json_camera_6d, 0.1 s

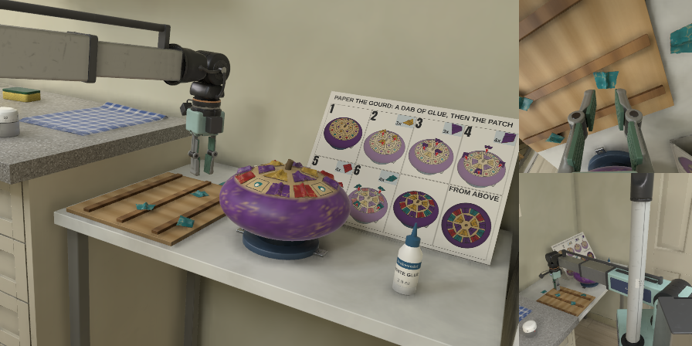R -133 -13 1169, -10 95 28, 79 -10 61, 24. Base. Camera 1215, 8 -95 -29
{"arm": {"position": [-0.133, -0.013, 1.169], "rotation": [-0.609, -0.282, 0.741, 0.787, -0.098, 0.609], "gripper": 0.024}, "base": [0.000, 0.000, 0.000]}

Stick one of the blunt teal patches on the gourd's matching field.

{"arm": {"position": [-0.134, 0.007, 1.175], "rotation": [-0.609, -0.278, 0.742, 0.788, -0.105, 0.607], "gripper": 0.024}, "base": [0.000, 0.000, 0.000]}
